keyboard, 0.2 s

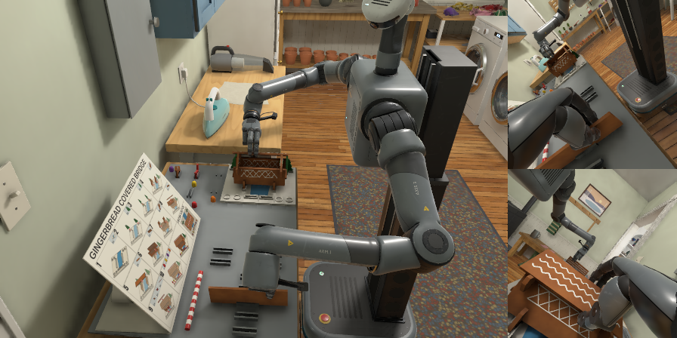R -6 722 1167, -4 81 -58, -6 -58 -81, 53, tips 17 10 123, 27 80 125, 6 80 124, -14 43 57. L 35 791 608, 0 100 1, -8 1 -100, 1, tips 16 -37 123, 24 -55 124, 6 -55 124, -13 -40 63. Base. Camera 1638, 0 56 83, 100 1 0

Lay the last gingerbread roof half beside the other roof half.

R> thumb 0 -7 0 index 0 4 0 middle 0 4 0 L> d1 r18 w11 i4 x1 ring 0 0 -2
